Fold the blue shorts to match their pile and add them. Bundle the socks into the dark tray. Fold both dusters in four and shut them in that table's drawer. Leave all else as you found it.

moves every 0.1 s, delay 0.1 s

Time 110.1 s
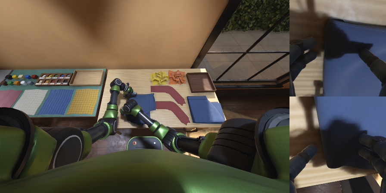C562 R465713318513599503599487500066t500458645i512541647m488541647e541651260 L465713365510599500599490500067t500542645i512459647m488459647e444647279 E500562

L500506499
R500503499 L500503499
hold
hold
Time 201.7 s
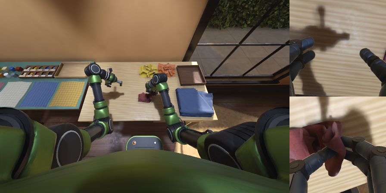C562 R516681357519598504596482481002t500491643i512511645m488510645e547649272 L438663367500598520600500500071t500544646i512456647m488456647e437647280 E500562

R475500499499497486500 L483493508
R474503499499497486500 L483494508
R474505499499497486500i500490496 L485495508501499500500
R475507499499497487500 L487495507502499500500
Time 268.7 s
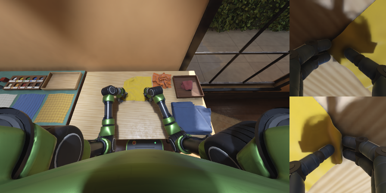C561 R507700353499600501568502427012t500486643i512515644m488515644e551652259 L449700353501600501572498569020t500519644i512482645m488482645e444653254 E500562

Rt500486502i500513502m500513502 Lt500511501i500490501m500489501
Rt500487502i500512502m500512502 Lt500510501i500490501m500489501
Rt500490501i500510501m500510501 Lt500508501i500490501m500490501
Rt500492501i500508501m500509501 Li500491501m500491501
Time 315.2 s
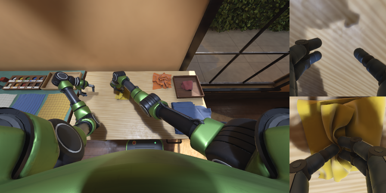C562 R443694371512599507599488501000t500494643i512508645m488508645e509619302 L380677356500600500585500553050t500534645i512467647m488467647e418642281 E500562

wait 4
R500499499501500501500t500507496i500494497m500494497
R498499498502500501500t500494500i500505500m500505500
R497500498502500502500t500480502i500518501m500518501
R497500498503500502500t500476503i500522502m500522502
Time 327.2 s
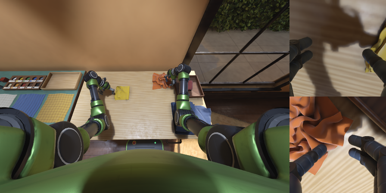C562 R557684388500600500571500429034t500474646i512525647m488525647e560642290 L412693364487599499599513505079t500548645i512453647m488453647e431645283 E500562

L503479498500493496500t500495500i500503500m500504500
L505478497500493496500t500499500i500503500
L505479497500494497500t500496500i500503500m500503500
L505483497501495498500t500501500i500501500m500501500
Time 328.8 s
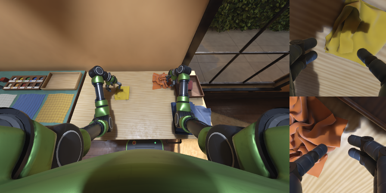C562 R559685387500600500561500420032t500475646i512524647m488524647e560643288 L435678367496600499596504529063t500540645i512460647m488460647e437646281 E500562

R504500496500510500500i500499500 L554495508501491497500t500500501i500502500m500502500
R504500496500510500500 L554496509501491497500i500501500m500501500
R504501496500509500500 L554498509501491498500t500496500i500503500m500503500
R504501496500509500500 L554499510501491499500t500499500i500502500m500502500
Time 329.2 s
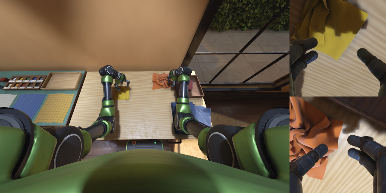C562 R560685386500600500551500414030t500476646i512523646m488523647e560644286 L454677370499600499592501539062t500540646i512461647m488461647e442646281 E500562

R503501496499508499500 L555500510501491499500t500496499i500504500m500503500
R503501496499507499500 L555501510500491499500t500499500i500501500m500501500
R503501496499507499500 L555503510500491500500t500501500
R503501496499507500500t500501500m500499500 L556504511500491500500t500501500m500501500
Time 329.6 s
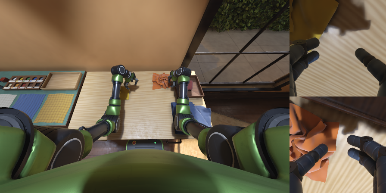C562 R562686385500600499542499409030t500476646i512523646m488523647e559645285 L473678374500600499587501549056t500537645i512464647m488463647e448646283 E500562

R503501496499507500500 L556505512501491500500
R503501496500507500500 L555506511501491500500t500499500i500501500
R503502497500507499500 L554507511501491500500
R502502497499506499500i500499500 L553508510500491500500
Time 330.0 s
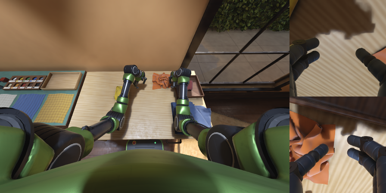C562 R563686384500600498534498406029t500477645i512523646m488522647e559646283 L492680379499600499581502558057t500537645i512463647m488464647e455643287 E500562

R501502497499506499500 L552509510500491500500i500501500m500501500
R501503498499506500500 L551511510501491500500
R501504498499506500500 L548515509501493500500
R500505499 L545518507501495499500
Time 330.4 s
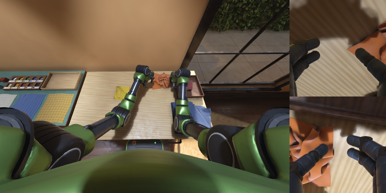C562 R563688383501600497527497404029t500477645i512522646m488522647e559646283 L510683383498600498574502567055t500537645i512464647m488464647e463639292 E500562

R499505500500503500500 L537519505501497499500
R499505501 L527518503
R499503500 L515512501
L506506500
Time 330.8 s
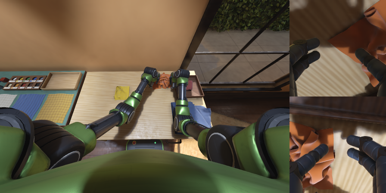C562 R563690383501600497524497403029t500477645i512522646m488522647e558646283 L522690385499600498572502569055t500537645i512464647m488464647e470635296 E500562

L501502499500500500500
hold
hold
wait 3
L498498499
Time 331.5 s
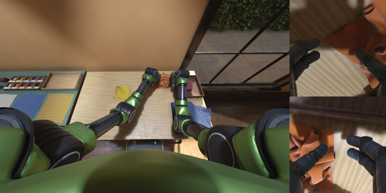C562 R563690383501600497524497403029t500477645i512522646m488522647e558646283 L523691385499600498572502570055t500537645i512464647m488464647e471634297 E500562

hold
hold
R498499499
hold
R499499499
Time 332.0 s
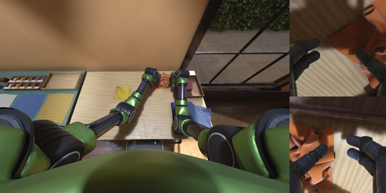C562 R563690383501600497524497403029t500477645i512522646m488522647e558646283 L523691385499600498572502569055t500537645i512464647m488464647e471634297 E500562

hold
R499500499 L499501499
R499504499 L499503499
R499508499 L499507499
R499513499 L499510499
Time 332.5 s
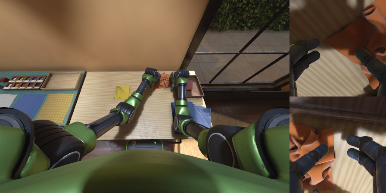C562 R563691383501600497524497403029t500477645i512522646m488522647e558646283 L523692385499600499572502569055t500537645i512464647m488464647e471634297 E500562

R499516499 L499513499
R500518499 L499515499
R500517499 L499515499
R500514499 L499513499
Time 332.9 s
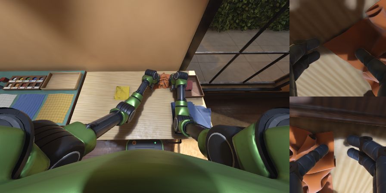C562 R563696383500600497524497403028t500477645i512522646m488522647e558646282 L523697385499600498572502569055t500537645i512464647m488464647e471634297 E500562

R499509499 L499509499
hold
R499501499
hold
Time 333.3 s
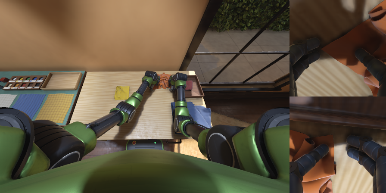C562 R563699384501600497524497403028t500477645i512522646m488522647e558646282 L523699385499600499572502570055t500536645i512464647m488464647e471634297 E500562

hold
R498501496500499500500 L496500497
R497501493500498500500 L493500494
R495501489499496500500 L488500490
R493500486499495500500 L484500488
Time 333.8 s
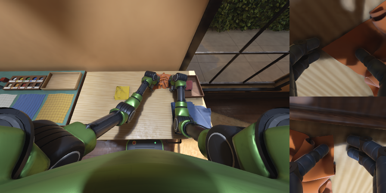C562 R563699383501600498525498403028t500477645i512522646m488522647e558647281 L522699385499600499572502569055t500537645i512464647m488464647e470635296 E500562

R492501484499495500500 L481500486
R491501484500495500500 L480500486
R491501484500494500500 L480500486
R491501484499494500500 L481500486
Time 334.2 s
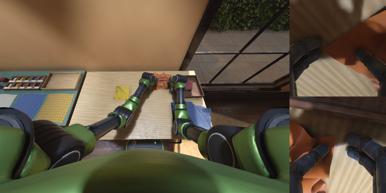C562 R561699379501600498530498405028t500477645i512522646m488522647e558648277 L517699381499600499572501569056t500537645i512464647m488464647e466639291 E500562

R491501484499494500500t500499501 L481500486t500499500
R491501485499494499500 L480501487
R491501484499494500500 L480500487
R491501484499493500500 L480500487
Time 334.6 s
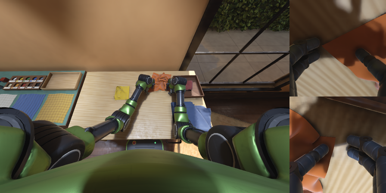C562 R558699374501600498537498407029t500477646i512522646m488522647e557649273 L510699376499600499572501570055t500537645i512464647m488464647e462643286 E500562

R491501484499493500500 L480500487
R491501485499493500500 L480500488
R490501485499493500500 L480500488
R490501485500493500500 L480500487t500499500
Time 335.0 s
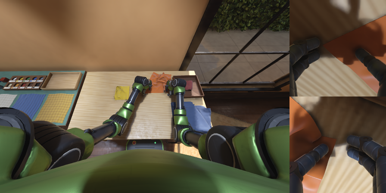C561 R555699369501600498544497410029t500476646i512522646m488522647e556651269 L504699372499600499572501570055t500537645i512464647m488464647e458646281 E500562

R489502485500493500500 L480500487
R490501485499493500500t500501500 L480500488
R490501485499493500500 L480500488
R490501485499493500500 L480500488
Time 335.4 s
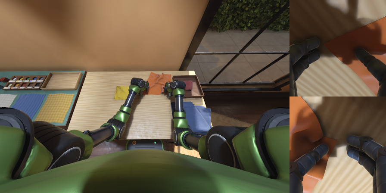C561 R552699365502600498551498414029t500477646i512522646m488522647e556651265 L497699368499600499572501570055t500536645i512464647m488464647e455648276 E500562

R489501486499493500500 L480500488
R489501485499493500500 L481500488
R489501485500493500500t500499500 L480500489
R489501486500493500500 L480500489
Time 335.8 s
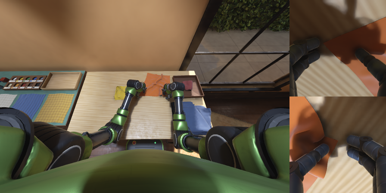C561 R549699360502600498558497418028t500478646i512522646m488522647e555652261 L490699364499600499572502569055t500536645i512464647m488464647e452650271 E500562

R488501486500493500500 L480500489
R489501487499493500500 L480500489
R490501488499494500500 L483500490
R492501491t500498500 L487500493
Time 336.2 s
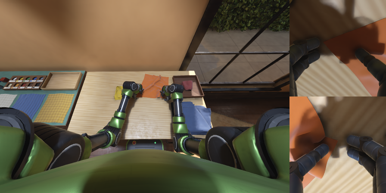C561 R545699356502600498564497423028t500478645i512522646m488522647e555652257 L483699361499600499572502569055t500536645i512464647m488464647e449651266 E500562

R495501494 L492501496
R497501496500499500500
R499501498
hold
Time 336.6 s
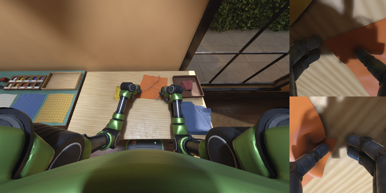C561 R543699354502600498566497425028t500477645i512522646m488522647e555653256 L480700359499600499572502569055t500536645i512464647m488464647e448651264 E500562

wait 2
R500501496t500499501 L498500497
R501501493 L497500495
R502501488 L496500492
R503501484 L495500490
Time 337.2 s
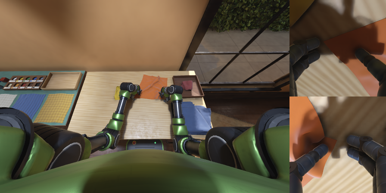C561 R543699353502600499567498425029t500476645i512522646m488522647e555653255 L480699359499600499572502569055t500536645i512464647m488464647e448651263 E500562

R503501482 L495500489
R504501482t500501500 L495500489
R503501485 L495501490t500499501
R503502488 L496501492
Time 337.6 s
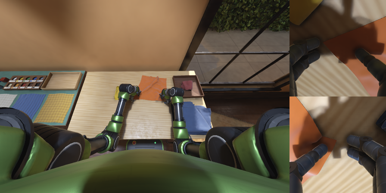C561 R545699348502600499567498425030t500476646i512522646m488522647e555653250 L478699356499600499572502570055t500536645i512464647m488464647e447652260 E500562

Rt500501500
Rt500501500
Lt500498500
Rt500501500
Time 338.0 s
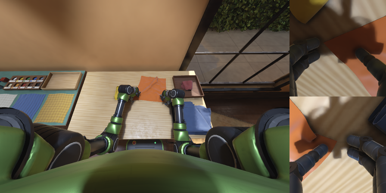C561 R545699346502600499567498426029t500476645i512522646m488522647e555653248 L477699354499600499572501570055t500537646i512464647m488464647e447652258 E500562

R500501498 Lt500498499
Rt500502500
R500500498t500500501i500501500m500501500 L499500499
R501498499 L500498499
R501495499t500497500i500503500m500503500 L500495499
R500492499t500496500 L500493500
R500491500t500495500i500504500m500504500 L500492500t500501500
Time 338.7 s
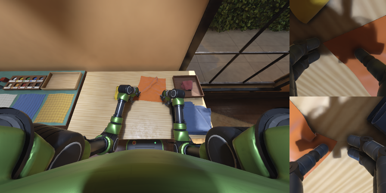C561 R545699345502600498567497426030t500476646i512523646m488523647e555653247 L477699353499600498572502570054t500535645i512464647m488464647e447652258 E500562

R499492501 L500493500500502500500
R498493503500501500500t500496500i500504500m500504500 L501495501500503500500
R497494506501502501500 L501496502500504500500t500501500
R496495509501502501500t500496500i500505500m500505500 L501497503501504499500t500501500
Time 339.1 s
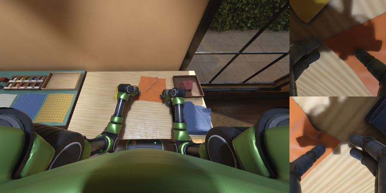C561 R545696346502600498567497425039t500471646i512527647m488527647e555653248 L477697354499600498573502568055t500536645i512464647m488464647e447652259 E500562

R495496511501502501500 L501497504501503499500
R494496512501502500500t500496500i500505500m500505500 L501498504501503499500
R494496512501503501500i500503500 L502498504500504499500
R494497511t500496500i500504500m500504500 L502498504500504500500t500501500i500499500m500499500
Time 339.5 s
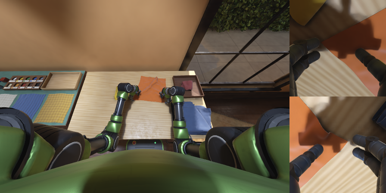C561 R544695349501600499565499424047t500468646i512532647m488532647e555653251 L478696355500600499576501565055t500537645i512464647m488464647e447652260 E500562

R496498510501502501500 L501498503501504500500
R497499507501502500500t500497500i500503500m500503500 L501498502501503500500
R498501504501502500500 L500499501501503499500
R499503501 L500500500
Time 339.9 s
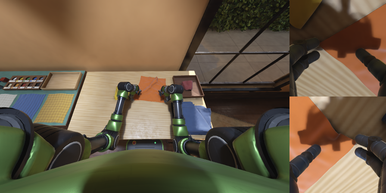C562 R542694353500600500563500422054t500464646i512535647m488535647e555653254 L478696357500600500579500562056t500537645i512464647m488464647e447652262 E500562

R499505499
R500505499 L500501499
hold
hold
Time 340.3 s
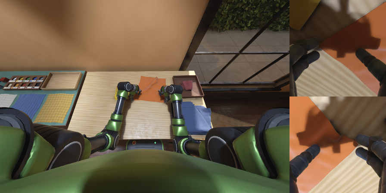C561 R542696354500600500562500421056t500463646i512536646m488536647e555653254 L478696357500600500580499560057t500537645i512464647m488464647e447652262 E500562

hold
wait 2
R499500497 L500500499
R499501496t500501500i500499500m500499500 L500501498
R498502494500499500500 L500502497
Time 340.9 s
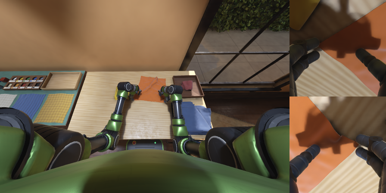C561 R542696353500600500562500421056t500463646i512536646m488536647e555653254 L478696357500600500580499560057t500537645i512464647m488464647e447652262 E500562

R498503493 L500504497500499500500
R498504493t500505499i500497500m500496499 L500504497
R499505494500499500500t500501500i500499500m500499500 L500505498
R499505496i500499500m500499500 L500505498500499500500
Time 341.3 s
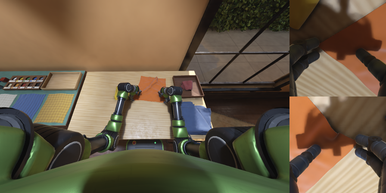C561 R541698352500600500562500422052t500466646i512534647m488534646e555653252 L478697356500600500579499561057t500537645i512464647m488464647e447652261 E500562

R500506497t500499500 L500506499
R500506498 L500505499
R500505499 L500504499
hold
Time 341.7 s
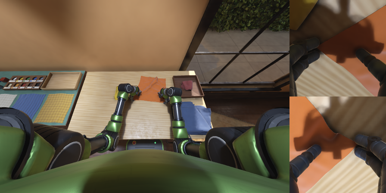C561 R541700351500600500563500422052t500465646i512534647m488534647e555653251 L478700356500600500579500562057t500537645i512464647m488464647e447652261 E500562

L500502499
hold
Rt500499500 Li500501500
Lm500501500
hold
Rt500502500i500498500m500498500 L500501499500500500500t500498500i500502500m500502500
R499502500t500508499i500494499m500494499 L500501500t500492499i500506499m500506499
Rt500512498i500491499m500491499 L501501500t500488498i500509499m500509499
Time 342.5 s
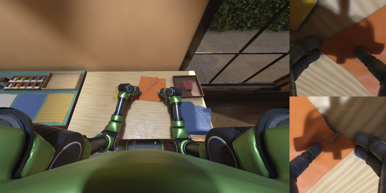C561 R541700351500600500563500422052t500465645i512534647m488534647e555653252 L478700356500600500579500562056t500537645i512464646m488464646e447652261 E500562

R499501501t500516496i500488498m500487498 L502501501t500483497i500513498m500513498
R499501500t500514497i500489498m500488498 Lt500487498
R499501501t500510498i500491499m500490499 L502500500t500488497i500511498m500511498
R498500501t500492503i500504502m500504502 L502500500t500493499i500508499m500508499
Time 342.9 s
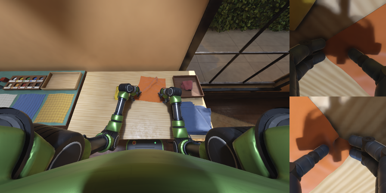C561 R541700351500600500563500422026t500480642i512523645m488523645e555653252 L479700357500600500579500562030t500522643i512475645m488475645e447652261 E500562

Ri500507502m500508503 L502500501t500498501i500504501m500504501
R498500500t500491503i500507502 Lt500501502i500501501m500500501
R499501500t500495502i500505502m500507502 L502499501t500506503i500496502m500496502
R499501501t500501500i500498500m500499500 Lt500507502i500495501m500495501
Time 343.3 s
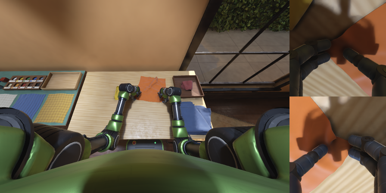C561 R540700352500600500563500422033t500475645i512525646m488524646e555653252 L479700357500600500579500562019t500517643i512481645m488481645e448652262 E500562

Rt500508498i500492498m500493498 L502500501t500508502i500495501m500495501
R499502501t500514496i500487497m500488497 L502501501t500505502i500498501m500499501
R499501501t500515495i500487496m500487496 L502501501t500504502m500500501
R499500501t500511496i500490497m500490497 L502501500t500500501
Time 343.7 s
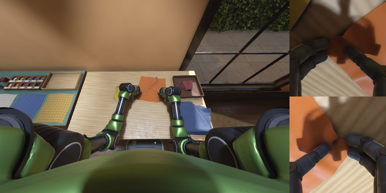C561 R540700353500600500563500422023t500481643i512520645m488520645e555653253 L480700358500600500579500562029t500522644i512477646m488477646e448652263 E500562

R499499501t500507498i500493499m500492499 L502501500t500493498i500506498m500506498
R498499501t500505500i500495500 L502502500t500487496i500511497m500511497
R498499501 L502501500t500485494i500513496m500513496
Rt500503500i500497500m500496500 L501500501
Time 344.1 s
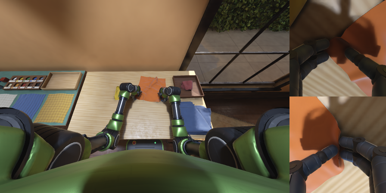C561 R539700353500600500563500422001t500492640i512510643m488510643e555653253 L481700358500600500579500562019t500517643i512481645m488481645e448652263 E500562

R499499500t500500501m500498500 L501499501t500492497i500508498m500507498
R499500500t500497502i500501501m500500501 Lt500496499m500505499
R499500500t500496503i500502502m500502502 L501499500t500497501
Rt500496503i500503502 Lt500501502i500501501m500501501
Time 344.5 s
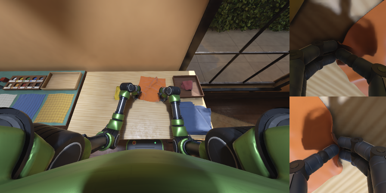C561 R539700353500600500563500422000t500493641i512508643m488508644e555653254 L481700358500600500579500562000t500505639i512492642m488491642e448651263 E500562

Rt500496502i500503502m500502502 Lt500503503i500498502m500498502
L500500499t500505503i500497502
Rt500498501 Lt500505503i500497502m500497502
Rm500502501 Li500497502m500497502
